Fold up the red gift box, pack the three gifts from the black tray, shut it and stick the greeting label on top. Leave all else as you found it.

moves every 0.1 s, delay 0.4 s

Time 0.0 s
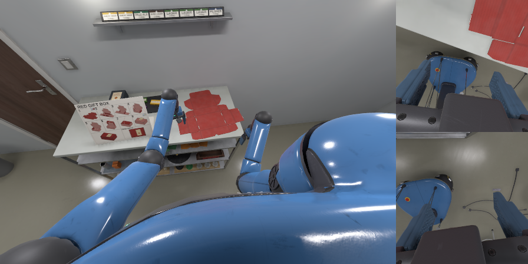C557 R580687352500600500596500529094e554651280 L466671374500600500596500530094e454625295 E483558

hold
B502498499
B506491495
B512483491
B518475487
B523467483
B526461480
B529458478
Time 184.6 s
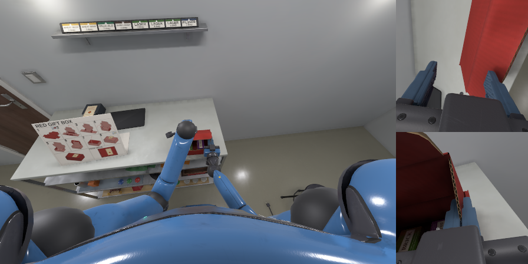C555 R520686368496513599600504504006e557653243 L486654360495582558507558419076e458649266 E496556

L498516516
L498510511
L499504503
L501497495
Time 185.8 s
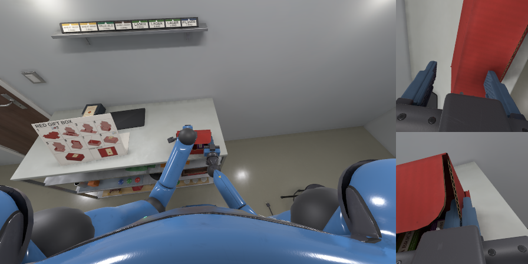C555 R520686368496514599600504503006e557653242 L486663360495581559507559420076e456651262 E496556

R500499500500500500540
R499500500500500500540
R499500500501500500540
R500500500501500500528
R500499500500500500500
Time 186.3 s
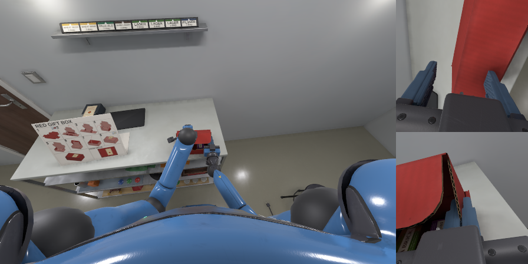C555 R520686368496514599600504503006e557653242 L486663359495581559507559420076e456651262 E496556

hold
R500500499
R501499489
R501496471
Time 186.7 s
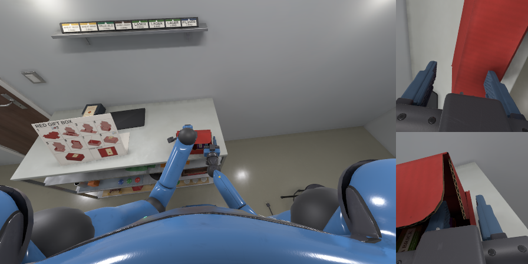C555 R520686368496513599600504503049e557653242 L486662359495581559507559420076e456651262 E496556

R504496464496500498500
R509499470489499494500
R511502477485498492500
R509504486483497492500
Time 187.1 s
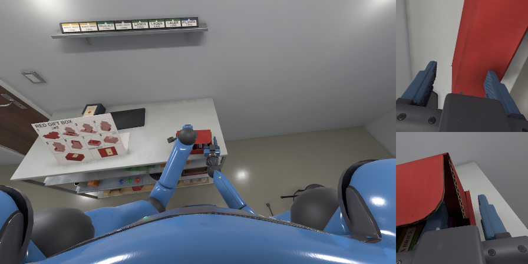C555 R520685366496514599600504503050e558653241 L486663359495581559507559420076e456651261 E496556

R506505493483496491500
R504505495482496491500
R506504494481493491500
R508502494481490491500
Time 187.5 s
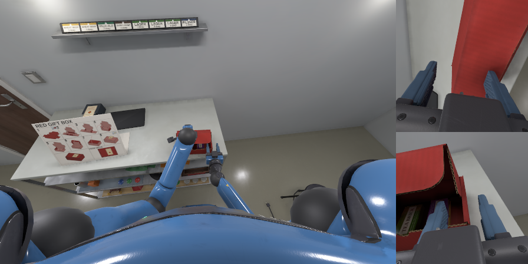C555 R523685353496528596600497505050e565650230 L486662360495581559507559420076e456651262 E496556

R509499494482486491500
R506496495484481493500
R503494496486477494500
R500492499489472495500
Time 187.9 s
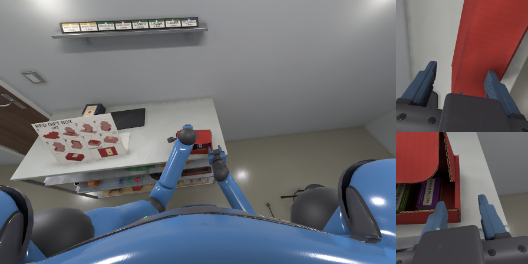C555 R526687349495554584598486514050e564650228 L486663359495581559507559420076e456651261 E496556

R499492503493470496500
R500494508495469496500
R501498513496469496500
R502502520496469497500
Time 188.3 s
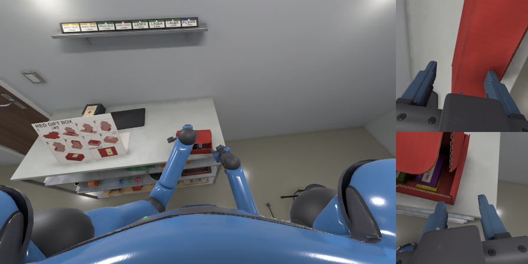C555 R529685347482574565588482544050e557651231 L486662359495581559507559420076e456651262 E496556

R502505526495469497500
R502507532493470497500
R499509534492471497500
R489515532491475497500
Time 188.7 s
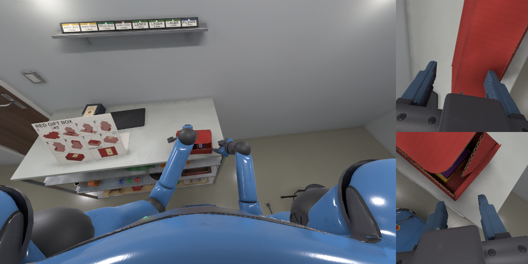C555 R529683350460580545557483581050e553653246 L486662359495581559507559420076e456651262 E496556

R481518526491481497500
R486511513494490498500
hold
L500499499500500500500
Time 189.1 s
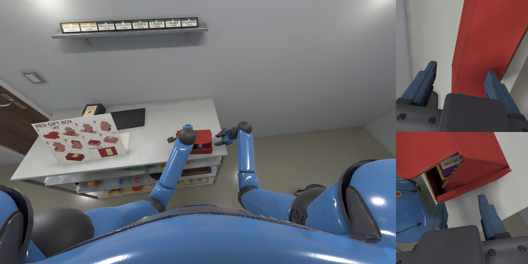C555 R529686363449585515513491599050e555649276 L486662359495581559507559420076e456651262 E496556

hold
hold
R500501501
R500502501
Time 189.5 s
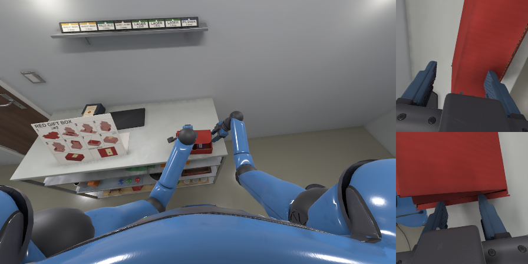C555 R524691370450587497495500600050e553643292 L486663359495581559507559419076e456651261 E496556

hold
R500501500
hold
hold
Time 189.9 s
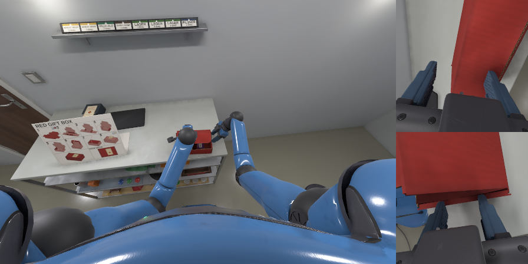C555 R524691370450587498495500600050e553643292 L486662359495581559507559419076e456651262 E496556

R500499499500500500540 L507500501496501500479
R501500499 L515500502492502500500
R501505500 L518499503491502499500
R501509501 L518499503491501499500
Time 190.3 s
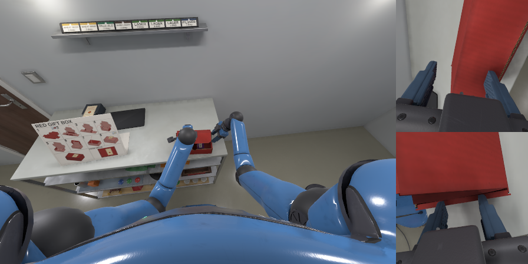C555 R524692370450587498495500600050e553643292 L486662359495581559507559419076e456651262 E496556

R500510500 L518500503492501499500
R500510500 L517500503492501499500
L510499502495501499500
hold
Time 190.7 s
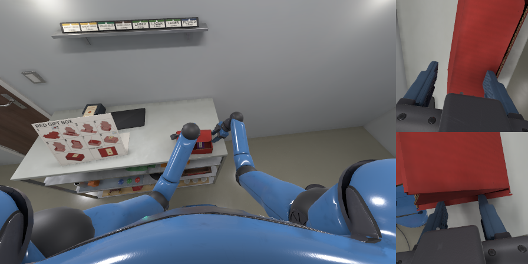C555 R524693370450587498495500600050e553643292 L491662360497586551505551414065e460648268 E496556

hold
L504507502500500500500
L508513504
L512514506
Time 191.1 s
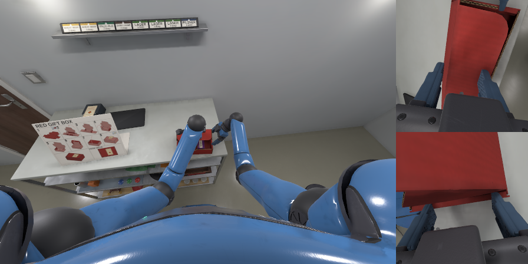C555 R524694372450586498496500600089e553643293 L498662361498591541504541409055e464645276 E496556

L513513507
L508515504
L503518502
L501520500501500500500
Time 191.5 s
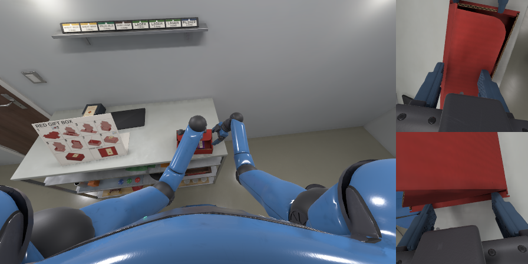C555 R525694372449586498496500600089e554643293 L499665362498591541504541409055e465645276 E496556

L500520499502500500500
L500520497503500500500
L500518496
L500512498501500500500
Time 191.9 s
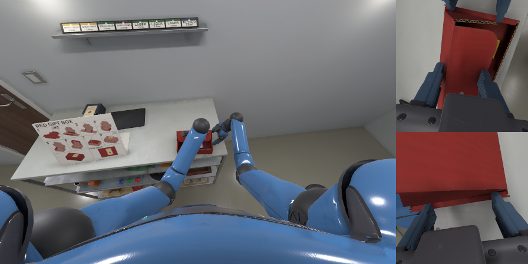C555 R525694372449586498496500600089e554643293 L503671363498591541504541409055e465645275 E496556

hold
hold
L500503502
L500504501
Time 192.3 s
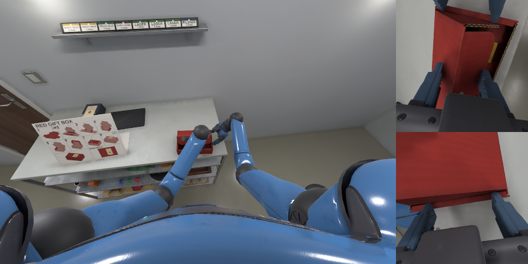C555 R525694372449586498496500600089e554643293 L503679362498590543504544410056e463647271 E496556

L501509499501499500500
L502515496502499500500
L502518495502500500500
L501518495
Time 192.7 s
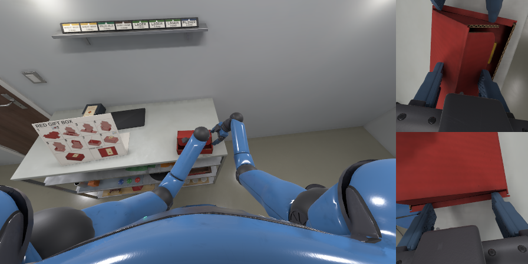C555 R525694372449586498496500600088e554643293 L503680361498590544504544410056e463647271 E496556

L501513493
L501507490500500499500
L500504488
R500509497 L500505487
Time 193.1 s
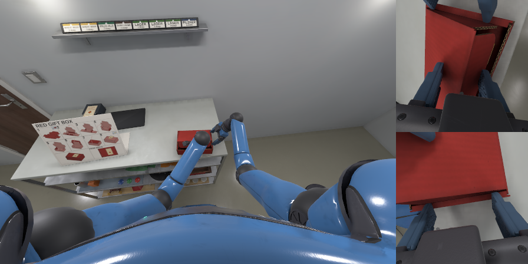C555 R525694372449586498496500600089e554643293 L504685360497588547504547412056e462649267 E496556

L500512492
L500520497
L500521500
L500518502
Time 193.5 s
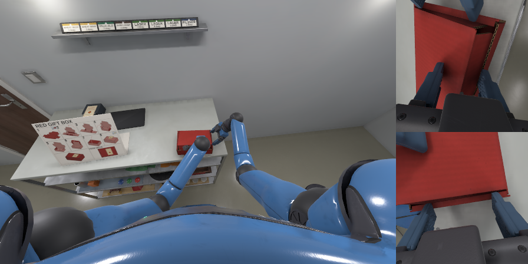C555 R524694371449586498496500600089e554643293 L504688355498588547505548412056e460650263 E496556

L500510503
L499504502
hold
hold
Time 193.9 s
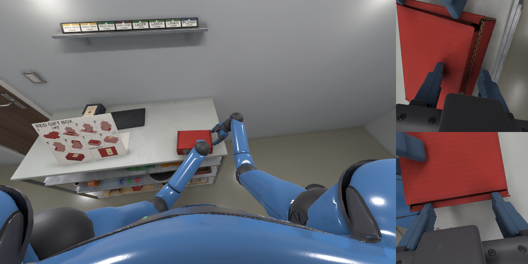C555 R525694372449586498496500600089e554643293 L504695353498588547505547412055e459651261 E496556

R501498497500499499460 L500490500500500500481
R502487497500499499460 L500478498
R503477500501500499460 L501474497
R504472500500501500460 L500472498
